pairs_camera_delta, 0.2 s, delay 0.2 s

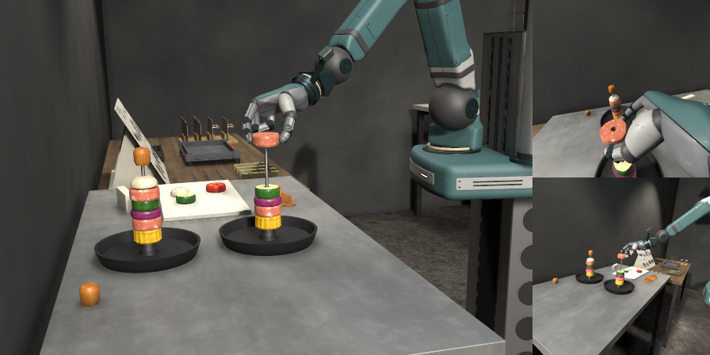R -1 -74 1068, -11 78 -61, -99 -1 17, 29, tips 15 16 124, 15 75 125, 6 44 63. Base. Camera 1200, -3 -98 -21

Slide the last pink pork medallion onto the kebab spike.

position x=+2 y=+48 z=+11 grip=-15 thumb thumb_x=+1 thumb_y=+10 thumb_z=-1 index index_x=+1 index_y=-10 index_z=-1 middle middle_x=+0 middle_y=+0 middle_z=+0 | base forward=+0 left=+0 turn_left=+0.0
